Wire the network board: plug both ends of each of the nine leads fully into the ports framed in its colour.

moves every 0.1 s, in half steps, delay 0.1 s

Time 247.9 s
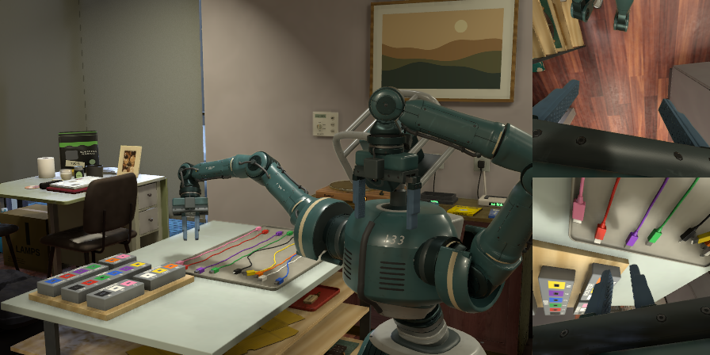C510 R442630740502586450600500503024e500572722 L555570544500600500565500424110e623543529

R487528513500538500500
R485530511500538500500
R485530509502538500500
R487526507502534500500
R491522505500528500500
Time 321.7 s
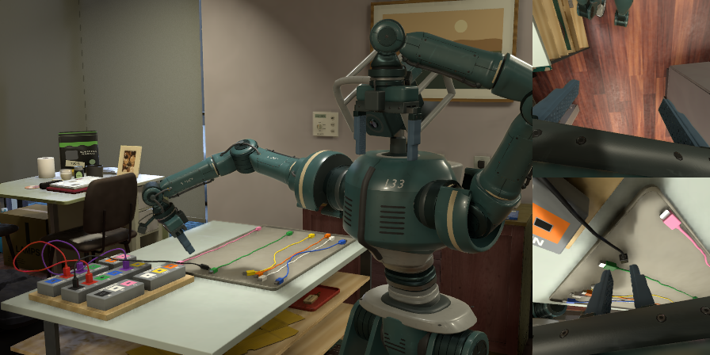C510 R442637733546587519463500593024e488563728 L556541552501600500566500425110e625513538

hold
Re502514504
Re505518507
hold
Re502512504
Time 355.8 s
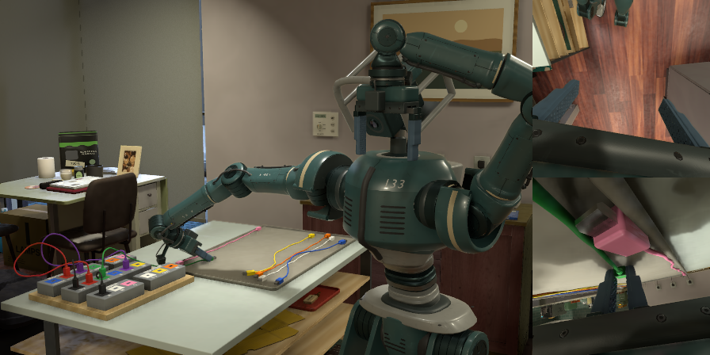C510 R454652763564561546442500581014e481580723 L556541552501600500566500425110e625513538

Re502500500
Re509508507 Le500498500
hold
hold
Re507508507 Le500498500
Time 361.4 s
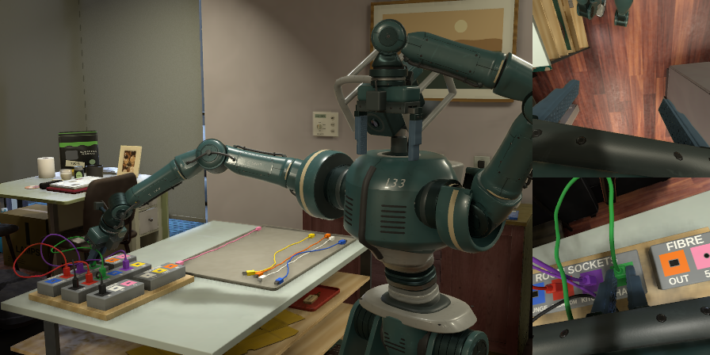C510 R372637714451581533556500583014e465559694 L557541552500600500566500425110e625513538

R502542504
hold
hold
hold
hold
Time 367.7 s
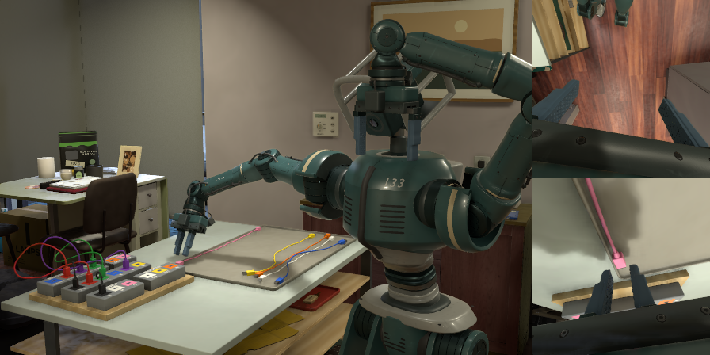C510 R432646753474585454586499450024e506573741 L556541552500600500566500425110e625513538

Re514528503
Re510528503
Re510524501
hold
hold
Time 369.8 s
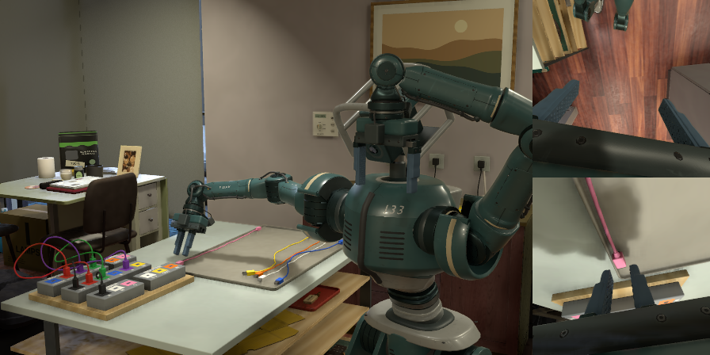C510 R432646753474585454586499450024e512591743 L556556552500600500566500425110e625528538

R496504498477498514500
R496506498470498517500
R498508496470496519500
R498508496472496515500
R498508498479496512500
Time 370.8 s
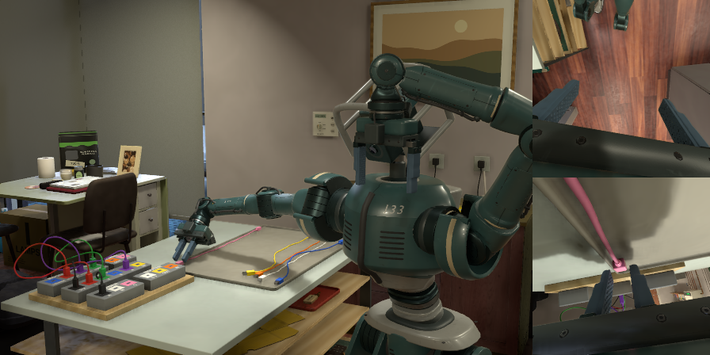C510 R431649752463561430588500453024e505602740 L556556552500600500566500425110e625528538

hold
R500500500500500500476
hold
hold
hold
hold
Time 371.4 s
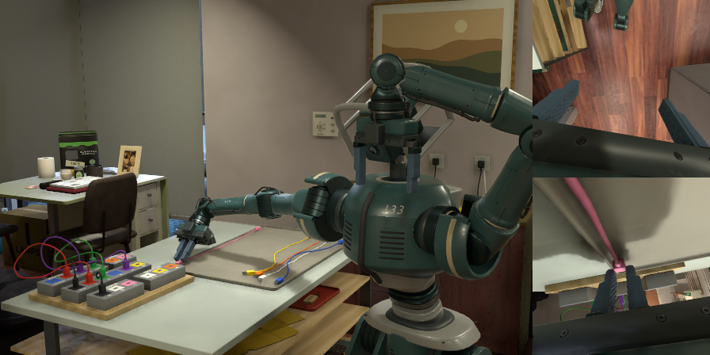C510 R431649752463561430588500453014e505602739 L556556552500600500566500425110e625528538

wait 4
Re500486500
R500502500e498476502
Re492478501
Re494478497
Re492478497
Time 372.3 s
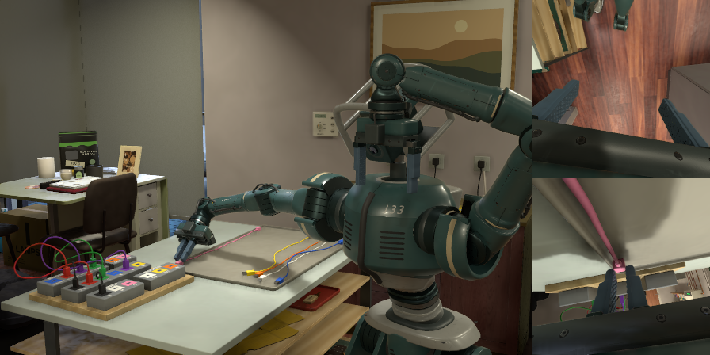C510 R431649752462561430588500453014e505598740 L556556552500600500566500425110e625528538

Re490478495
Re486482495
R498494498502498498500
R493474487507494495500e496460500
R488454477513488493500
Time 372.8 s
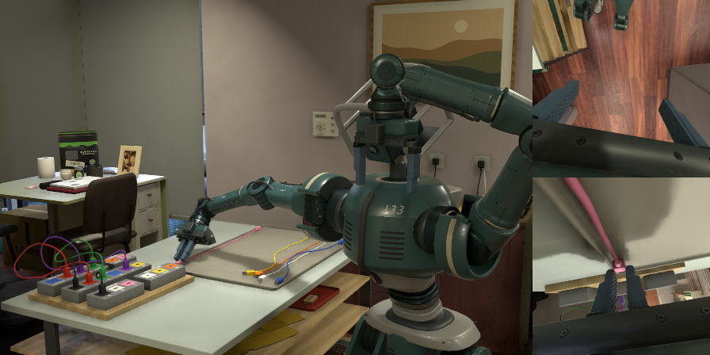C510 R431649751463562431588500453014e502593739 L556556552501600500566500425110e625528538

R487446469519480494500 L500502498
R485444464523476492500
R486444462525474492500
R484444462525474492500
R484446460525474494500
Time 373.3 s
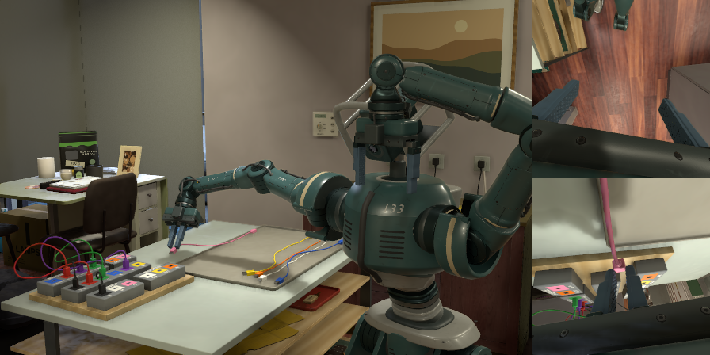C510 R427635743481576438595500470014e500579738 L556556552501600500566500425110e625527537

R482450456524474496500
R482450454526474499500
R483454452526474499500
R483456450526474499500
R483458446526474501500
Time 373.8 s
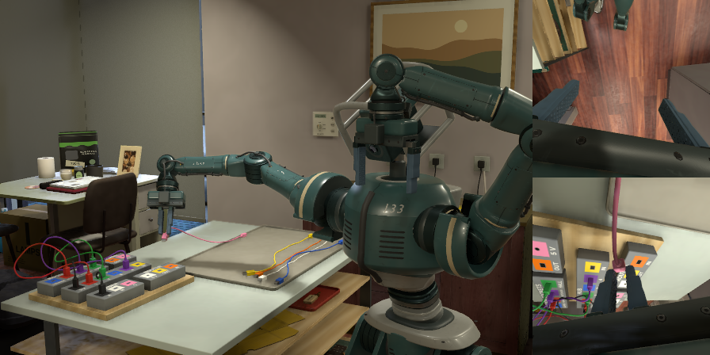C510 R423622732497590457600500495014e496573734 L556556552501600500566500425110e625527537

R483462446526474503500
R483464444526474505500
R484468442525474507500
R482470440525472507500
R482474440525474507500
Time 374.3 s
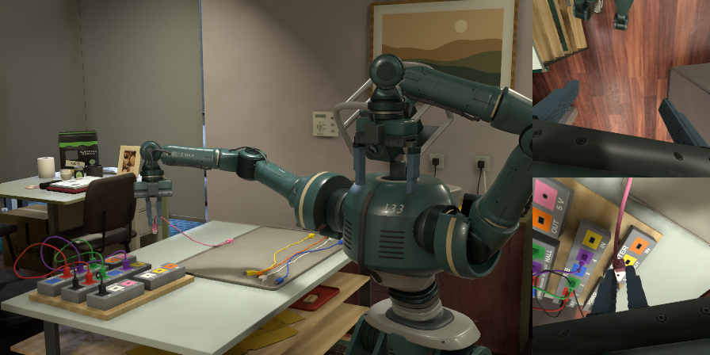C510 R418612717503598482598500519014e490569728 L556556552501600500566500425110e625527537

R482480438523474508500
R482484436523474510500
R484490434523474512500
R485498432523474512500
R484504434523474514500
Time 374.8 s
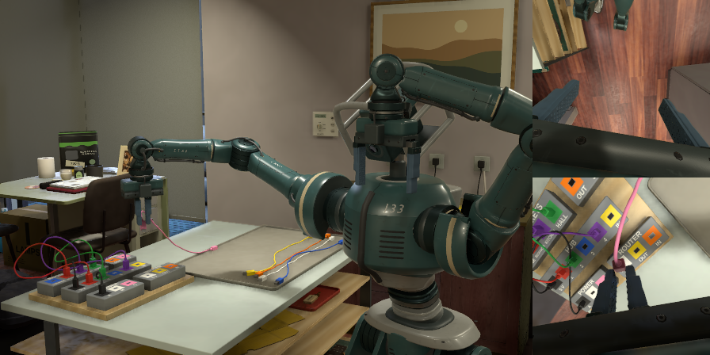C510 R413607700497600507590500543014e485560720 L556556552501600500566500425110e625527537

R486514436523474516500
R488522439521474516500
R489532445519474516500
R491540451518474518500
R494548459518474520500
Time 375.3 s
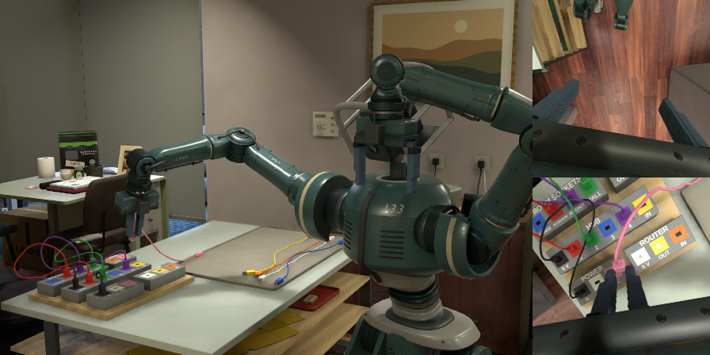C510 R409611683480595525577500564014e482552711 L556556552500600500566500425110e625527537

R497556466518474520500
R498560476518474520500
R500560482516474520500
R503552488510480517500
R505538494505486511500
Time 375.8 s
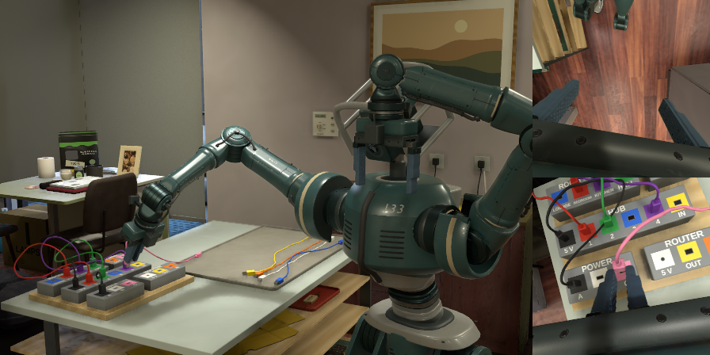C510 R408627674455583533559499581014e480552706 L556556552501600500566500425110e625527537

R502520498502494504500
hold
hold
hold
R500508504502500500500
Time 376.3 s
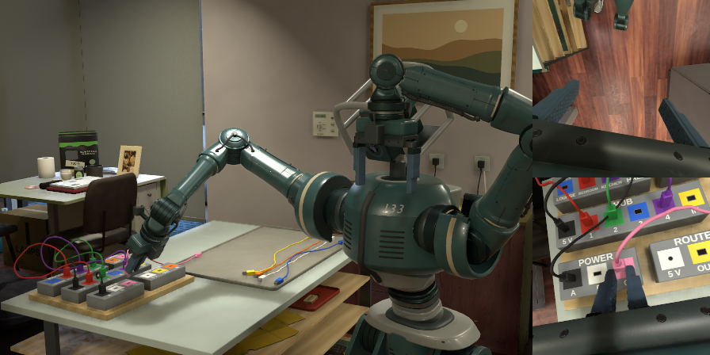C510 R408632673450580533554500584014e479553706 L556556552500600500566500425110e625527537

R497518508502502500500
R497522506
R500516502
R500514500
R500518500
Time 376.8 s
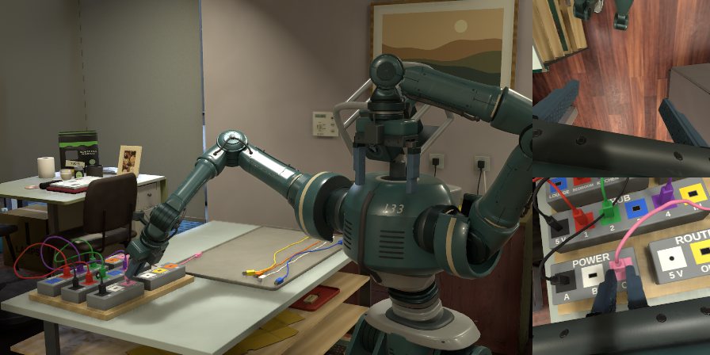C510 R408636674450580534555499583014e478554706 L556556552500600500566500425110e625527537

R500522500498500498500
R500528500
R500542500497500494500
R500550502495500491500
R500544502
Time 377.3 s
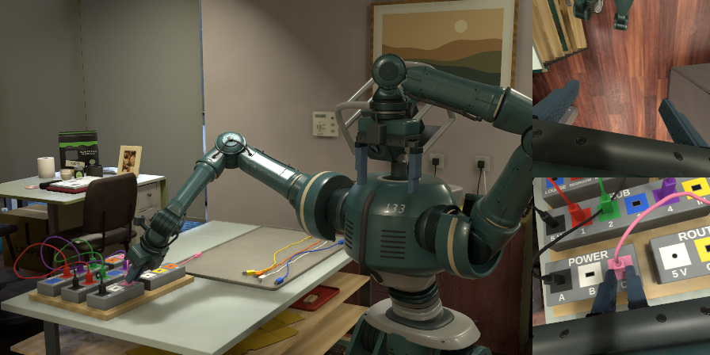C510 R408639674449579535556499583014e476556704 L557556552500600500566500425110e625527537

hold
hold
R500528502495498491500
R500512502494498495500
R500504502
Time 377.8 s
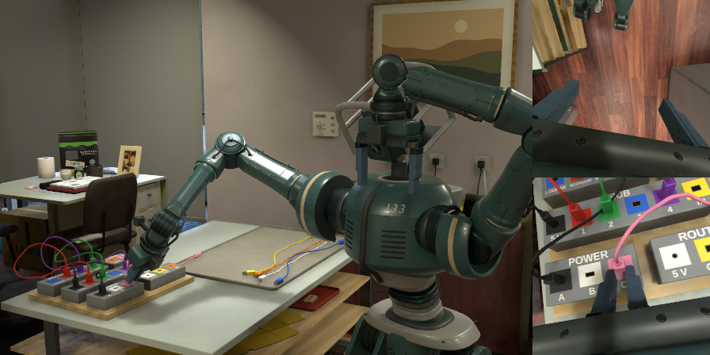C510 R408639674449579535555499583014e476556704 L557556552500600500566500425110e625528537

R500496502498500498500
R500496500
hold
hold
R500496500500500502510
hold
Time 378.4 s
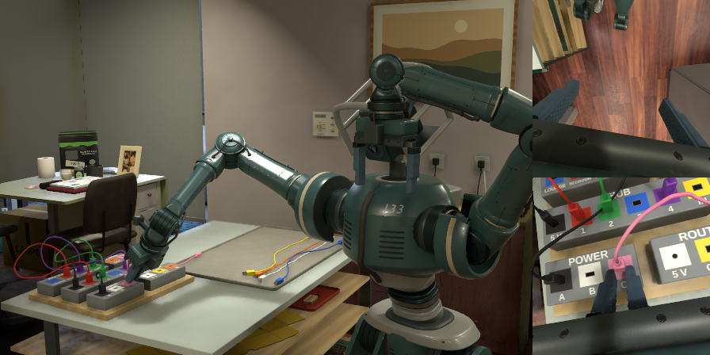C510 R408639674450580534555499584014e477556705 L556556552501600500566500425110e625528537

hold
hold
R504488500500498498500
R508464499
R512442499497490494500
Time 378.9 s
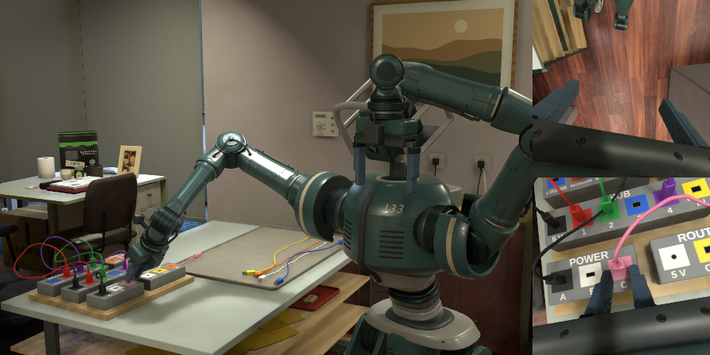C510 R408637674449580533554499584024e477555706 L556556552501600500566500425110e625527537

R516428506493480487500
R521424516490474481497
R522428524490472479500
R523432536492470479500
R524440547494470479500
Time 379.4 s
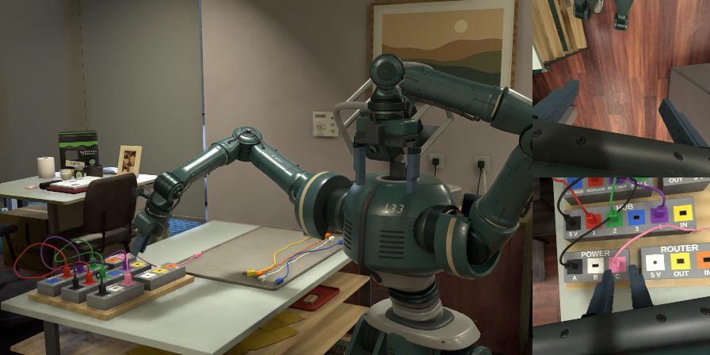C510 R413619677455587519538500592021e489553719 L556556552500600500566500425110e625527537

R525448557496470480500
R524458567498470478500
R523468571498470478500
R523476575498470478500
R523484577500470478500
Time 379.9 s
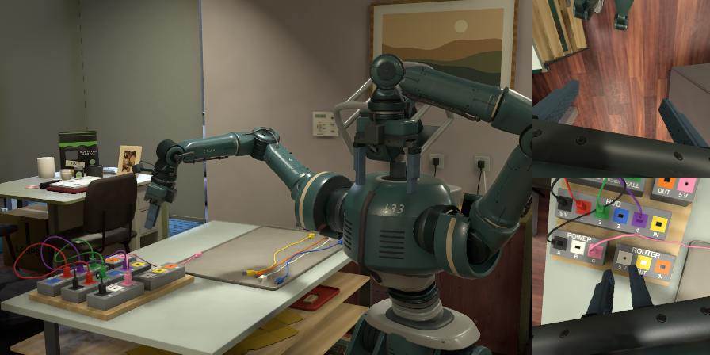C510 R420606693470595503511500599021e501554729 L556556552500600500566500425110e625527537

R522492579502470478500
R522498579504472478500
R520502580504472478500
R520506580504470478500
R518512578506470478500
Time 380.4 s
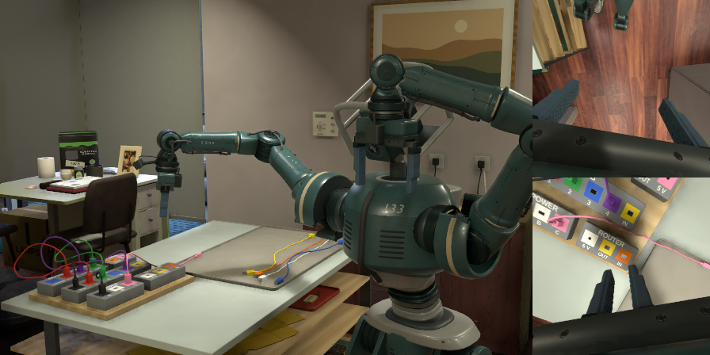C510 R427604715490600498483500599021e504557733 L556556552500600500566500425110e625527537

R519516576508470479500
R519520576510470481500
R519522576510470481500
R519528576510470481500
R517532574512470481500
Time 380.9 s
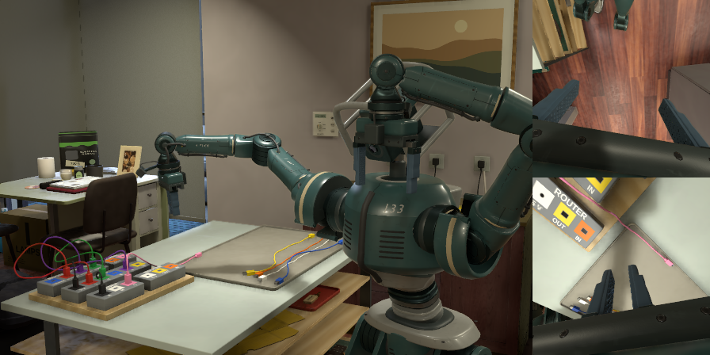C510 R432608736509599505456500590021e502559732 L556556552500600500566500425110e625527537

R515536572514470481500
R515540570514470483500
R516546566514472483500
R516550560515472485500
R513556555517470486500
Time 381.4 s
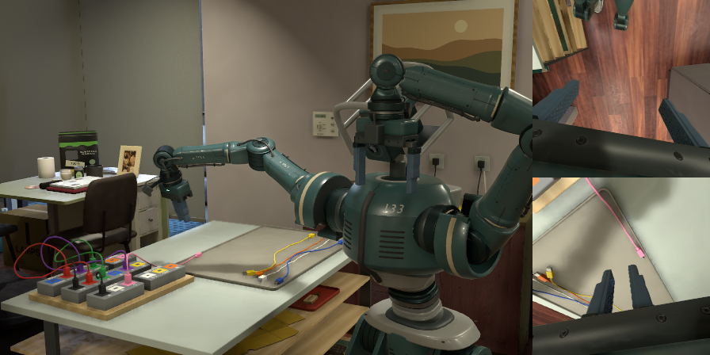C510 R437619755523595520433500574021e498563732 L556556552500600500566500425110e625527537

R512558545515472487500
R509556533513476489500
R506548521511480493500
R503536510509486495500e498512502
R502522504506492497500
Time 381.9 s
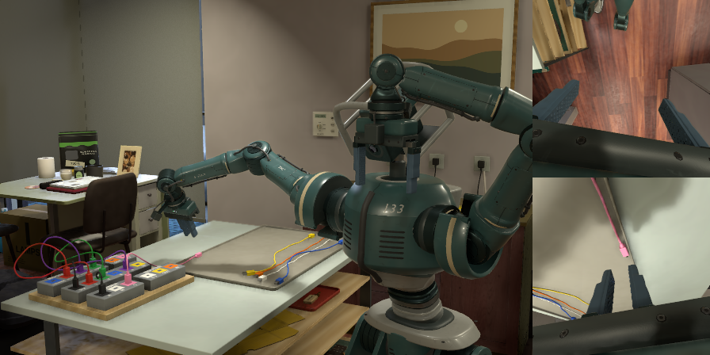C510 R440634766526588538417500556021e497565732 L556556552500600500566500425110e625527537

hold
R500502500
hold
hold
R505508509509498495500
R508516519519496490500
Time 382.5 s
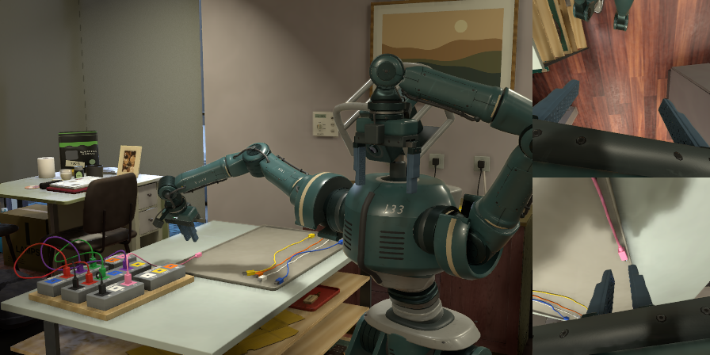C510 R440637767526587542415500553021e497567732 L556556552500600500566500425110e625528537

R508524523523494486500
R508526523525494486500
R508530519525494486500
R508532517525494486500
R507530513521496488500
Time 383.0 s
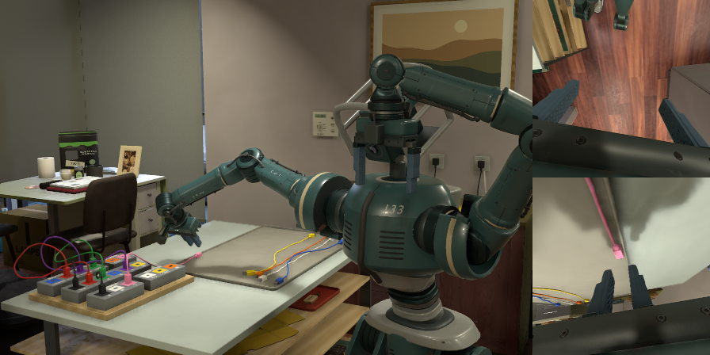C510 R443643772534573560413500549021e492571730 L556556552500600500566500425110e625528537

R503524508517496492500
R502518504
R502516502504500498500
hold
R500504500500500500500
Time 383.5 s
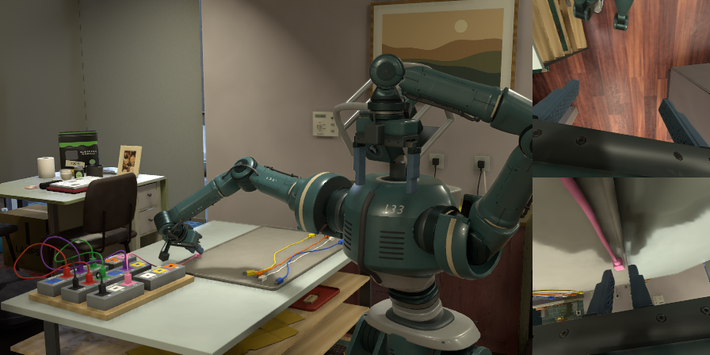C510 R444649774537562570412500547021e488577729 L556556552500600500566500425110e625528537

hold
hold
R500500500500500500479
hold
hold
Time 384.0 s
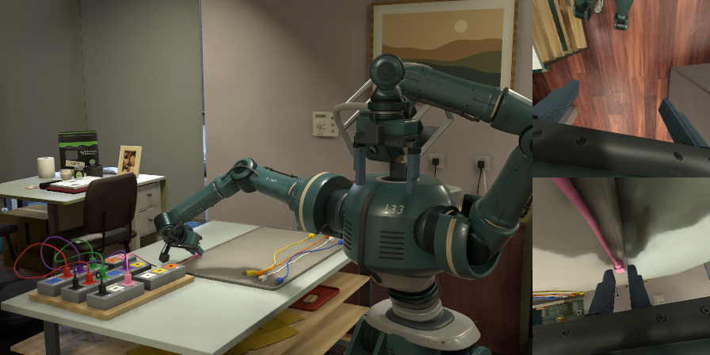C510 R444650774537562570412500547014e488578729 L556556552500600500566500425110e625528537

hold
hold
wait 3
R495478493494506503500
R489456485487514507500
R488448481483522510500
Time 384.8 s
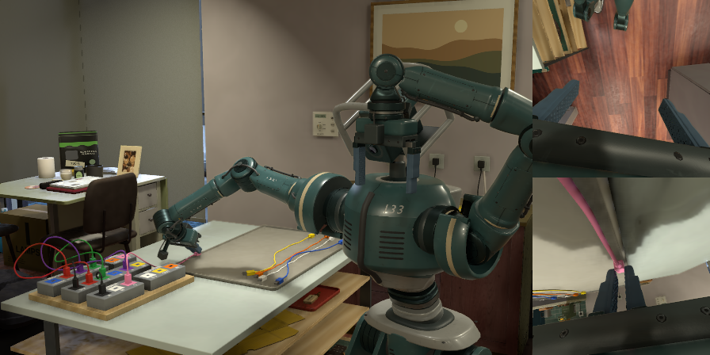C510 R443647773538564567413500549011e488577729 L556556552501600500566500425110e625528537

R486454479481526512500
R484458480481526514500
R482460480480526516500
R480460480482528516500
R478460480482528518500
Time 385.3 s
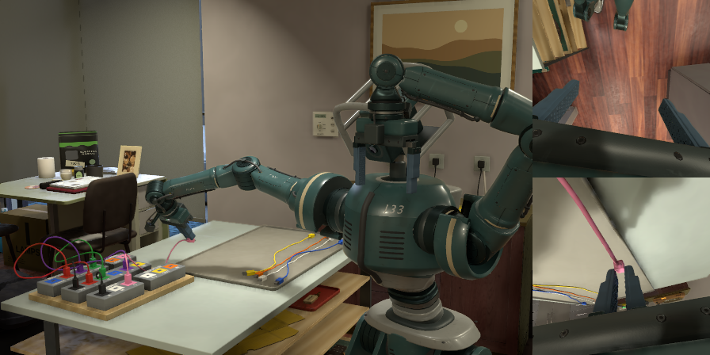C510 R439634768541580544428500569011e489576729 L556556552500600500566500425110e625528537

R476462478484526519500
R476464478486524519500
R481474484488520515500e485532492
R487484491493514509500e487530489
R487490491495510508500e485518487
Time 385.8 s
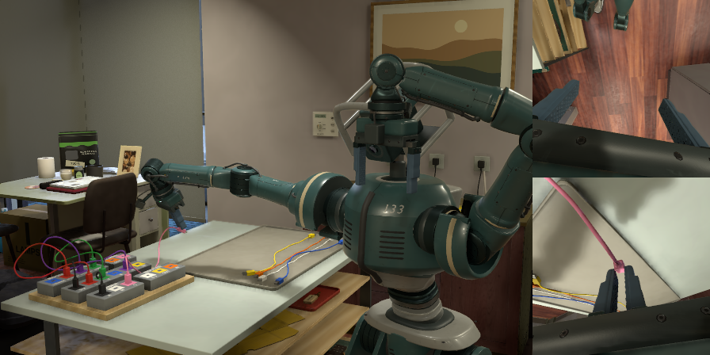C510 R433625763535591523445500583011e485582727 L556556552500600500566500425110e625528537

R491488493495510508500e493506491
R491488491495510508500e497486494
R483482486493514511500e495468487
R472476477490522519500e491464485
R465472472490526523500
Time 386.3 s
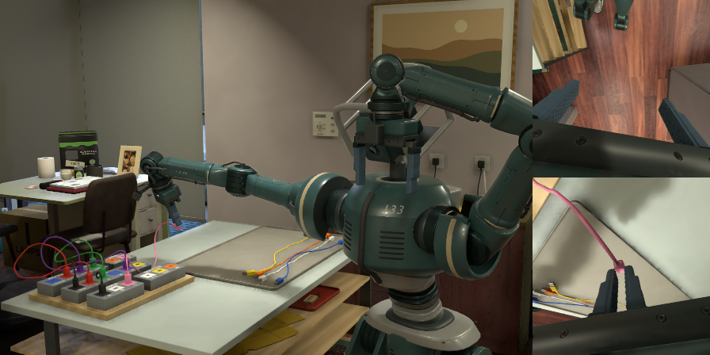C510 R429622760529595515455500589011e483581725 L556556552500600500566500425110e625528538

R462474474490526525500
R462478476492526525500
R462480476493528525500
R462482474494528523500
R460486474495526526500
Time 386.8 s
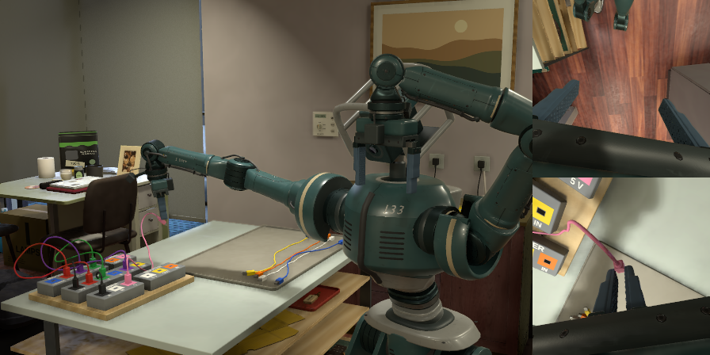C510 R419615753508600502480499598011e482576723 L556556552500600500566500425110e625528538

R458492474497526526500
R456496476497526526500
R456500476500526524500
R456502474501526526500
R456508476501528526500
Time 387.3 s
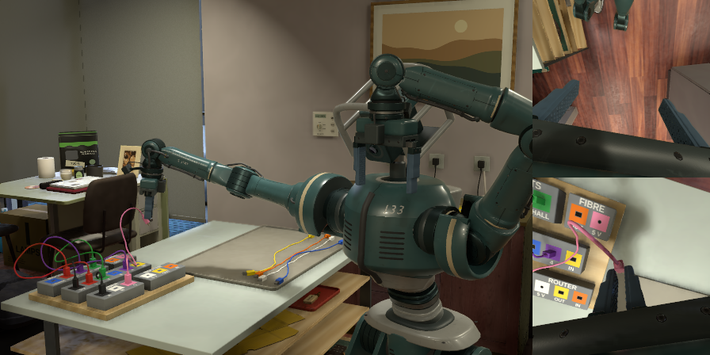C510 R408613746485599502505499600011e484583726 L556556552500600500566500425110e625528538

R456514478501528526500
R460520482506528525500
R463526484508528525500e501556492
R465532487508526525500e508552497
R471536487508526525500e514550501
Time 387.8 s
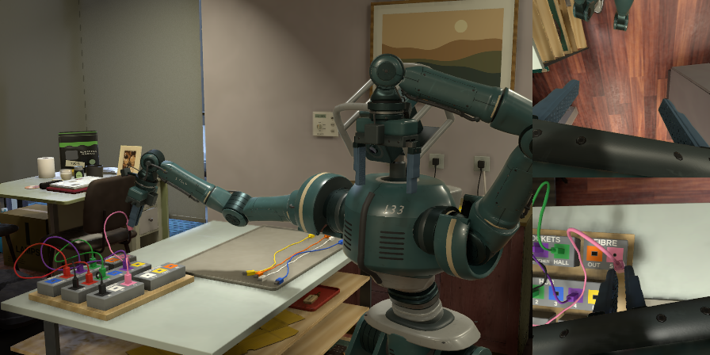C510 R396618741463592513531499595011e481602722 L556556552501600500566500425110e625528538

R475542490510526523500e522548504
R480546494510526523500e523540508
R486542499508522519500e523526512
R492534499507516515500e519514514
R496522500505510509500e511506509
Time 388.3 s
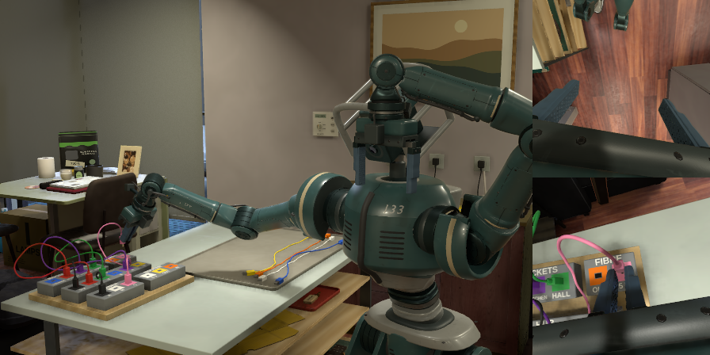C510 R391630739451582530552500585011e487613724 L556556552500600500566500425110e625528538

hold
hold
R500502500
R500512498
R502520496
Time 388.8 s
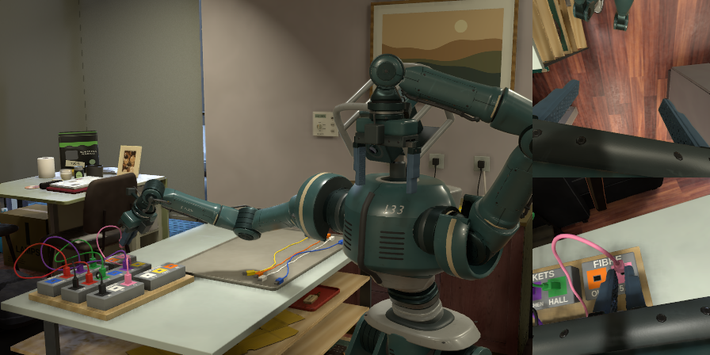C510 R390632739450580533555500584011e488614725 L556556552500600500566500425110e625528538

R502520496
R502518498
R500516500
R500518500
R500522500498500498500e504498504
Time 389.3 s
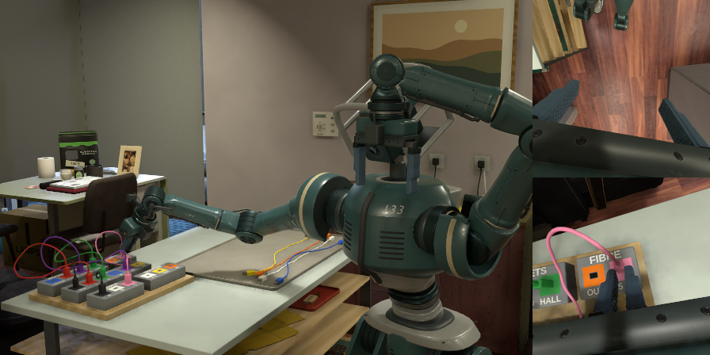C510 R391637739450580533555499584011e490617725 L556556552500600500566500425110e625528538

R500534500496500496500e503490508
R500548502497500494500
R500560502495500491500
R500562502
hold
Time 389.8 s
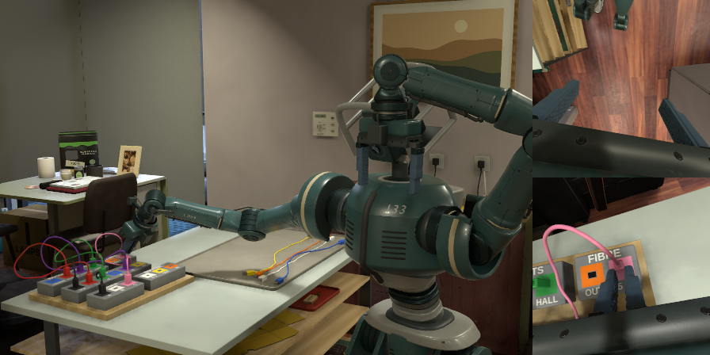C510 R391639739449579534555500584011e490616726 L557556551500600500566500425110e625528537

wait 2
R500534502495500491500
R500516502497500492500
R500506502499500494500
R500498500
R500496500
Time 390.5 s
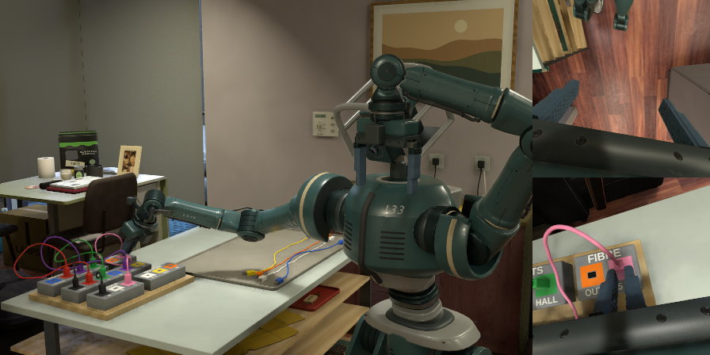C510 R391639739449579534555500583011e491616726 L556556552500600500566500425110e625528538

hold
hold
R500496500500500500510
hold
hold
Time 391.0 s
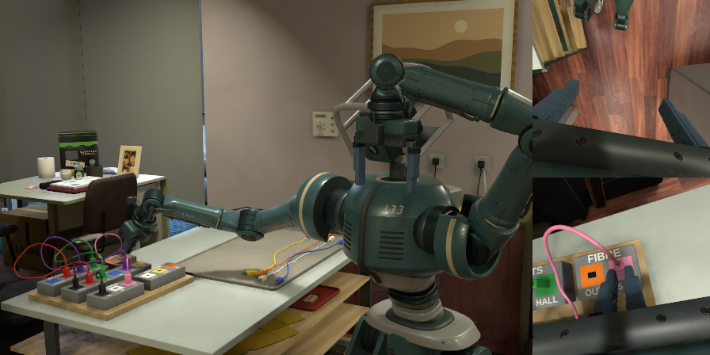C510 R391639739450580533555500584014e490615726 L556556552501600500566500425110e625528538

hold
R506490497
R519466488
R528438483
R530412481
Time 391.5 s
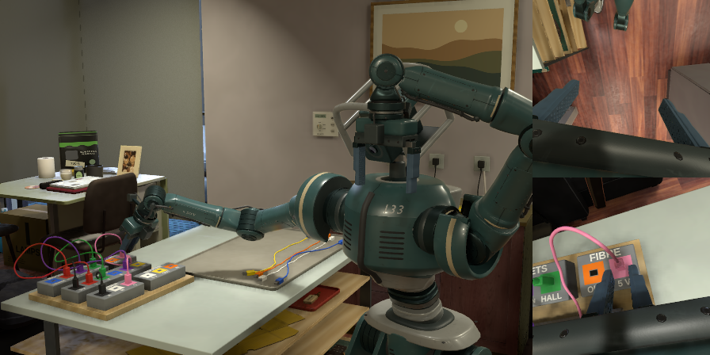C510 R392635737450580533555500584021e491615726 L556556552501600500566500425110e625528538

R526406484500500500503
R517414490
R509430495
R502446496
R500466500
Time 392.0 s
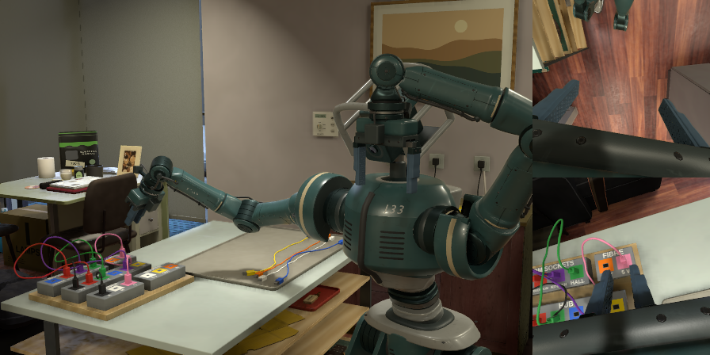C510 R398612734450580533555500584024e488608727 L556556552501600500566500425110e625528538

hold
hold
hold
hold
R500498498 L500498500
R500490498e500490500 L500490500e500490500
